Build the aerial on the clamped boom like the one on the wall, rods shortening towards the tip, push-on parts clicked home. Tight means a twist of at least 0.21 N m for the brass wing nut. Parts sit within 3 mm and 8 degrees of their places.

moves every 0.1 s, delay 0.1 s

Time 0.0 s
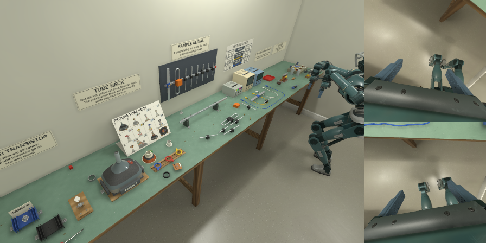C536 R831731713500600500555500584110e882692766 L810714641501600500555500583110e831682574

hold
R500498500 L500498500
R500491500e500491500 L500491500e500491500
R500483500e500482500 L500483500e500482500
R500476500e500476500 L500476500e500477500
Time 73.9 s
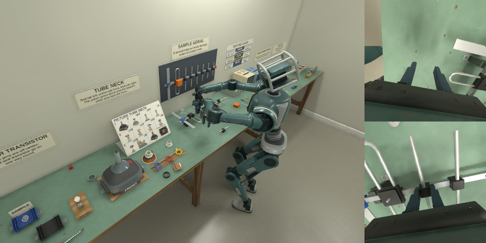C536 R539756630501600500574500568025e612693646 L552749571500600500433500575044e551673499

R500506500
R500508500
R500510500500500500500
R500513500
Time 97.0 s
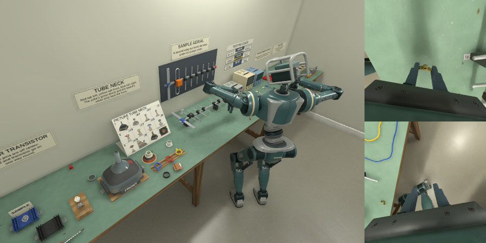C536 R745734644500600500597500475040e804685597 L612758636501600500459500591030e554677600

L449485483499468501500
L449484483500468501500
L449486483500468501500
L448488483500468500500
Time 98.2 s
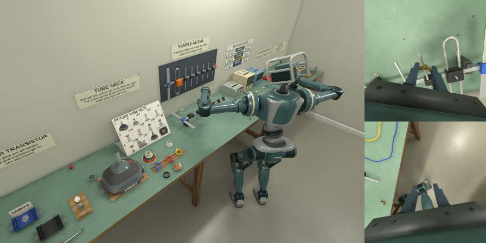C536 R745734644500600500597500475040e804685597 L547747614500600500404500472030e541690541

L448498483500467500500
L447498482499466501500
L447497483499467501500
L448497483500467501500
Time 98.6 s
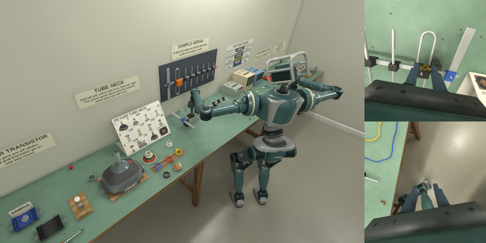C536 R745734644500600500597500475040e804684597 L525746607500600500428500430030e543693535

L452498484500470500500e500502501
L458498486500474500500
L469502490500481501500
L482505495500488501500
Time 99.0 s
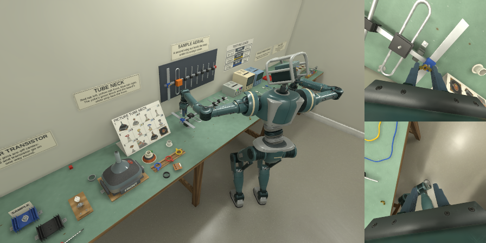C536 R745734644500600500597500475040e804685597 L506745600501600500462500407030e543693535

L492505498
hold
hold
hold
hold
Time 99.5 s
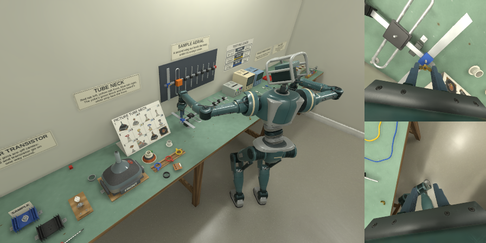C536 R745734644500600500597500475040e804685597 L503747599500600500469500405030e542693536

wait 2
L501501500
L503502499
L503504498
L502505498
L501505500
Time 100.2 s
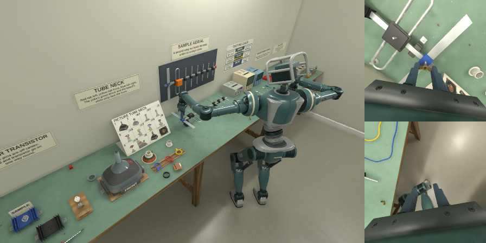C536 R745734644500600500597500475040e804685597 L504748599500600500469500405030e543693535

L500505500
L500505500
L500506500
L500505500
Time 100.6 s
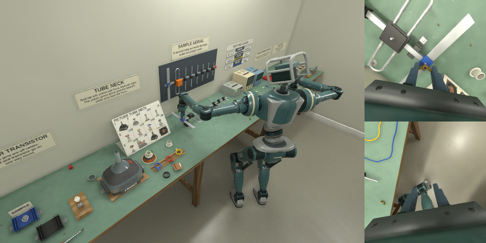C536 R745734644500600500597500475040e804685597 L504750599500600500469500405030e543693535

L500505501
L500505500
L500505500
L500507500
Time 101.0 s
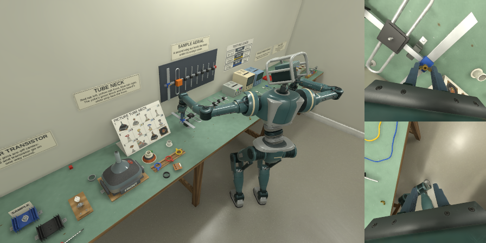C536 R745734644500600500597500475040e804684597 L504752599500600500469500405030e543693535

L500506500
L500506500
L500508500
L500510500
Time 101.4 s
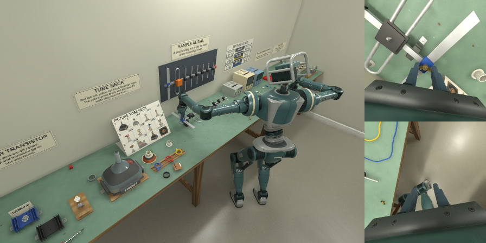C536 R745734644500600500597500475040e804684597 L504753599500600500469500405030e543692536

L500501500
hold
L500501501
hold
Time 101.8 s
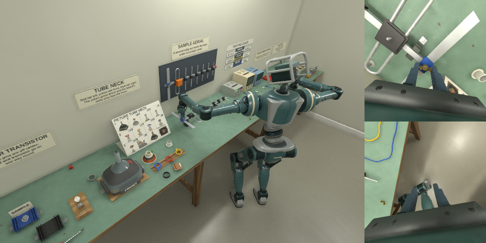C536 R745734644500600500597500475040e804685597 L504753599500600500469500405030e543693535

hold
L500501501500500500500
L500501501500507500500
L501501501500525500500
L501502501500541500500
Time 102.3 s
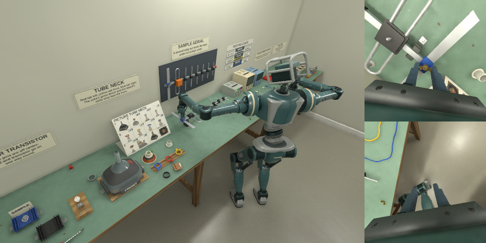C536 R745734644500600500597500475040e804685597 L504753599500600499465500406030e543692536

L501502501499548500500
L501502501499549500500
L501502501500550501500
L501501501500550501500
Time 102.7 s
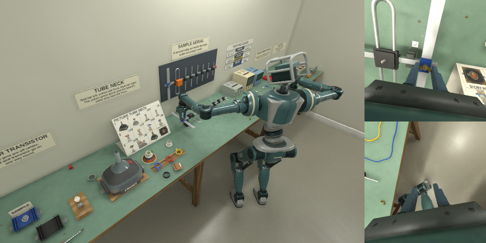C536 R745734644500600500597500475040e804685597 L504753599500600499413500451030e542691535

L501501501499549500500
L501502501499549500500
L501502501500549501500
L501501501500550500500
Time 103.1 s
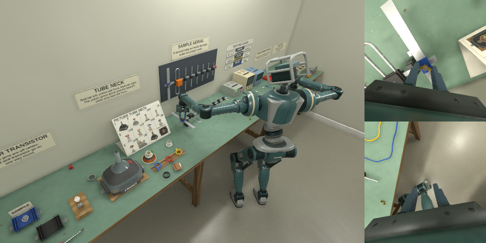C536 R745734644500600500597500475040e804685597 L503753598500600499400500510030e542690536

L501501501500550500500
L501502501500550500500
L501502501500550500500
L501502501500547500500
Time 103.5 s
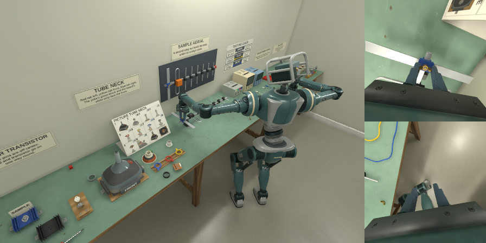C536 R745734644500600500597500475040e804685597 L503753598500600499431500572030e542689536

L501501501500532500500
L501501501500514500500
hold
hold
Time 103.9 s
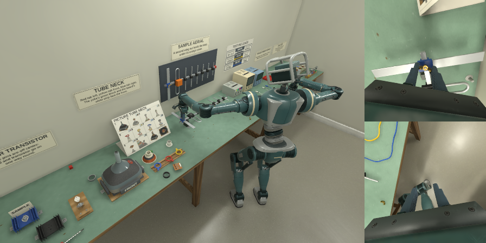C536 R745734644500600500597500475040e804685597 L503753598500600499469501595030e542689536

L501501501500500500510
L500500501500500500508
L493497498500501501500
L486495495
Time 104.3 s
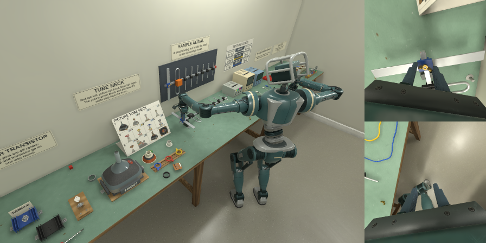C536 R745734644500600500597500475040e804685597 L504753599500600499469501595040e542689536

L484497500
L486499509
L490500518
L496500523500499500500
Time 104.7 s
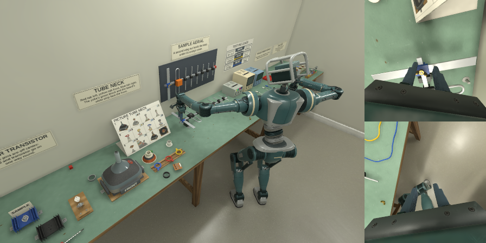C536 R745734644500600500597500475040e804685597 L497752600499600499470500595038e541688542

L503500520500495500500
L509501514500490500500
L512500509500488500500
L513500507501487500500
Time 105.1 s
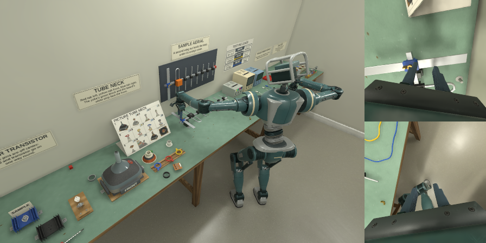C536 R745734644500600500597500475040e804685597 L498752607499600499461501592038e540687546

L514500502501487500500
L514500495500487500500
L511500488500487499500
L506500483500487499500e505505482
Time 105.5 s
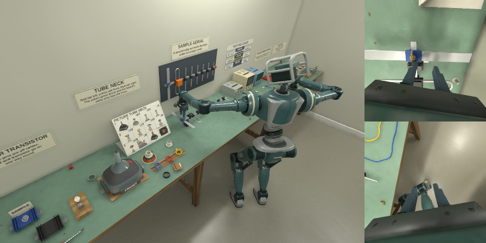C536 R745734644500600500597500475040e804685597 L503752608499600499447500585038e541687544

L497500482500487500500e503506486
L489500484500487500500
L484501485500487500500
L483501485500488500500
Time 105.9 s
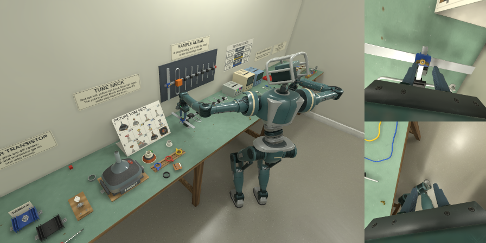C536 R745734644500600500597500475040e804684597 L503752602500600500432500573038e542689538

L482500492500488500500
L482500502500487500500
L486500510500487500500
L491500514500487501500
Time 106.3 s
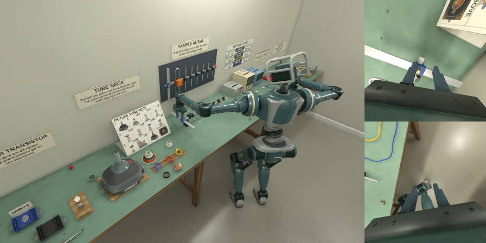C536 R745734644500600500597500475040e804684597 L496752598500600500420501559039e541688539

L498500515500488501500
L504500514500488500500
L509500514501487500500
L512500512500487500500
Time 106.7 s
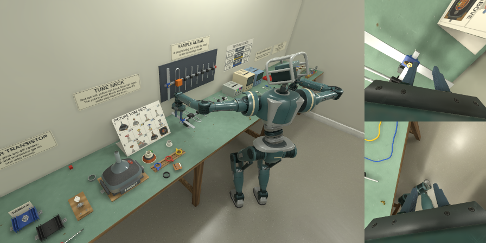C536 R745734644500600500597500475040e804684597 L495752603500600499410500544038e540687545

L514500504500487500500
L516500495500487500500
L512500486500487500500
L506500481500487500500
